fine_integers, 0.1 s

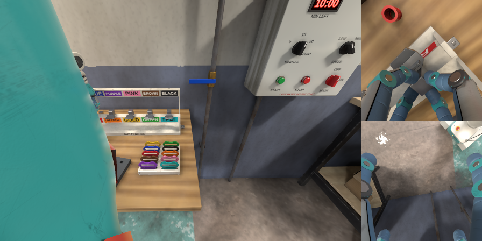R 537 -218 520, 0 0 -100, 0 100 0, 126, tips 0 -73 123, 72 0 123, 0 72 123, -72 0 123. L 98 754 134, 0 2 -100, -83 55 1, 13, tips 0 13 122, 13 0 122, 0 -14 122, -14 0 122. Base. Head 55 35. Camera 126 72 455, 47 67 -57, 82 -57 0
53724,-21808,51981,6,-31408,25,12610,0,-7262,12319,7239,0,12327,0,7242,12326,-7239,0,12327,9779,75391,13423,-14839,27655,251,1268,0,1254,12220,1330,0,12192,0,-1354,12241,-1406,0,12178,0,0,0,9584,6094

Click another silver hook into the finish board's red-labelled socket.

53727,-21810,51982,4,-31414,26,12610,0,-7253,12323,7235,0,12329,0,7235,12329,-7235,0,12329,9687,75394,13100,-14845,27653,264,27,0,-2031,9445,-2708,-50,8006,0,2886,7782,2636,-50,8091,-23,1,1,9582,6095
